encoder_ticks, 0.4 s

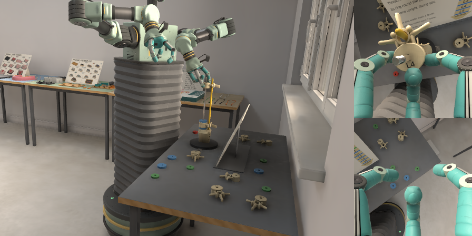R joints 117 61 -105 124 99 -97 -143, 525 -326 436, 58 -14 -80, -48 -85 -20, 50, tips 0 -34 139, 39 22 147, 18 -10 95. L joints 103 4 -106 114 118 -116 -76, 446 18 311, 39 29 -87, 69 -72 8, 38, tips 0 27 136, 27 -20 148, 18 11 95. Torso joints 449. Base. Camera 1461 -1083 523, -71 66 -25, 67 74 5
3379,2740,854,3459,3178,940,424,50,0,-34,139,39,22,147,18,-10,95,3220,2093,838,3348,3389,723,1182,38,0,27,136,27,-20,148,18,11,95,449,0,0,2048

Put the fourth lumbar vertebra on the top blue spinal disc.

3378,2738,854,3457,3178,940,425,50,0,-33,139,39,22,147,18,-10,95,3195,2005,698,3391,3251,694,1387,23,0,22,134,21,-12,146,17,11,95,449,0,0,2048
